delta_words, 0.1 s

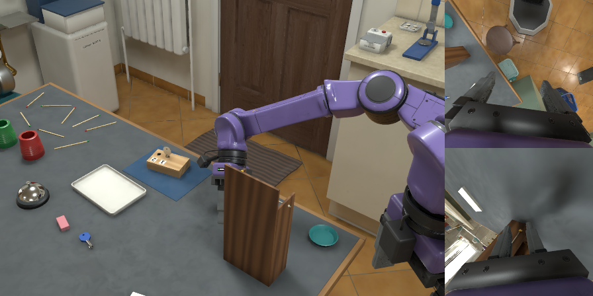R 19 762 771, -6 73 -68, 49 62 62, 31. L 223 475 359, 0 100 0, 22 0 -98, 94. Camera 1672, 0 59 81, 100 -1 0

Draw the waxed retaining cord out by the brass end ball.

R down 3 near 3 ccw 1 close 12 L right 0
